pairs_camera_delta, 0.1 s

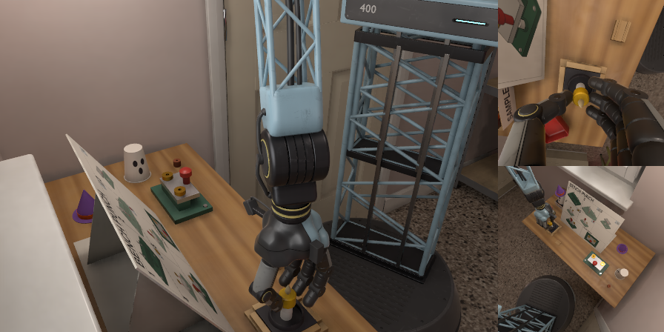R 66 219 768, 2 84 54, 78 -35 52, 27, tips 0 -26 175, 30 21 177, 0 24 178, -30 21 177. Base. Camera 1392, -1 -85 -53

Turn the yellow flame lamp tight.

position x=+0 y=+0 z=+0 rotation rx=+0.1 ry=+12.4 rz=+7.8 grip=-16 thumb thumb_x=+0 thumb_y=+7 thumb_z=-2 index index_x=+0 index_y=-1 index_z=+0 middle middle_x=+0 middle_y=-4 middle_z=-1 ring ring_x=+0 ring_y=-2 ring_z=-1 | base forward=+0 left=+0 turn_left=+0.0
